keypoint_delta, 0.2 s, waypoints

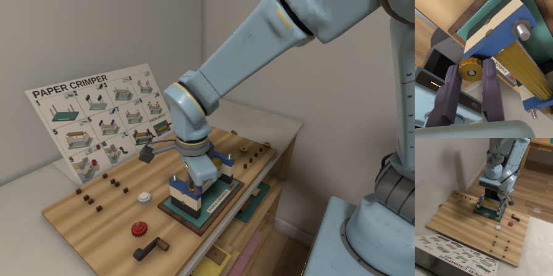R -25 343 375, 0 100 0, -42 0 91, 25. Camera 1277, 1 52 85, 100 -2 0

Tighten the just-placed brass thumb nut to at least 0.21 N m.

R512501500471500522526500476
